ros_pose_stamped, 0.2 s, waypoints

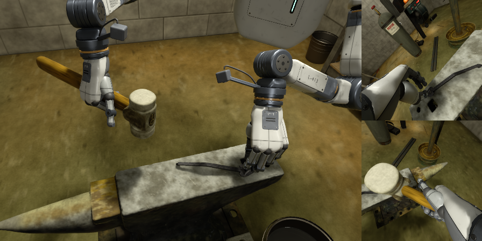R 497 -222 103, -38 37 -85, 90 -8 -43, 0, tips 64 97 78, 21 32 76, 5 29 63, -11 29 57, -27 33 62. L 443 94 52, 2 -1 -100, -89 -46 -1, 9, tips 15 -35 124, 24 -58 126, 7 -58 126, -10 -40 66, -22 -39 60. Camera 850 93 539, -64 -29 -71, -47 88 6
right_pose: {position: {x: 0.4970, y: -0.2216, z: 0.1030}, orientation: {x: -0.733, y: -0.621, z: 0.023, w: 0.275}}
right_gripper: {position: 0.0000}
right_thumb: {thumb_x: 0.0642, thumb_y: 0.0966, thumb_z: 0.0781}
right_index: {index_x: 0.0212, index_y: 0.0319, index_z: 0.0760}
right_middle: {middle_x: 0.0051, middle_y: 0.0294, middle_z: 0.0630}
right_ring: {ring_x: -0.0109, ring_y: 0.0292, ring_z: 0.0567}
right_little: {little_x: -0.0270, little_y: 0.0331, little_z: 0.0619}
left_pose: {position: {x: 0.4428, y: 0.0938, z: 0.0517}, orientation: {x: -0.854, y: 0.520, z: -0.013, w: 0.001}}
left_gripper: {position: 0.0087}
left_thumb: {thumb_x: 0.0151, thumb_y: -0.0345, thumb_z: 0.1244}
left_index: {index_x: 0.0237, index_y: -0.0582, index_z: 0.1255}
left_middle: {middle_x: 0.0067, middle_y: -0.0583, middle_z: 0.1256}
left_ring: {ring_x: -0.0100, ring_y: -0.0400, ring_z: 0.0662}
left_little: {little_x: -0.0216, little_y: -0.0394, little_z: 0.0598}

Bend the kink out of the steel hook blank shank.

right_pose: {position: {x: 0.4975, y: -0.2214, z: 0.1083}, orientation: {x: -0.730, y: -0.624, z: 0.008, w: 0.280}}
right_thumb: {thumb_x: 0.0645, thumb_y: 0.0959, thumb_z: 0.0793}
right_index: {index_x: 0.0216, index_y: 0.0307, index_z: 0.0662}
right_middle: {middle_x: 0.0056, middle_y: 0.0335, middle_z: 0.0572}
right_ring: {ring_x: -0.0116, ring_y: 0.0324, ring_z: 0.0515}
right_little: {little_x: -0.0271, little_y: 0.0337, little_z: 0.0587}
left_pose: {position: {x: 0.4414, y: 0.0947, z: 0.0458}, orientation: {x: -0.853, y: 0.520, z: -0.046, w: -0.005}}
left_gripper: {position: 0.0031}
left_thumb: {thumb_x: 0.0151, thumb_y: -0.0355, thumb_z: 0.1244}
left_index: {index_x: 0.0237, index_y: -0.0571, index_z: 0.1255}
left_middle: {middle_x: 0.0067, middle_y: -0.0573, middle_z: 0.1256}
left_ring: {ring_x: -0.0100, ring_y: -0.0410, ring_z: 0.0662}
left_little: {little_x: -0.0206, little_y: -0.0394, little_z: 0.0598}
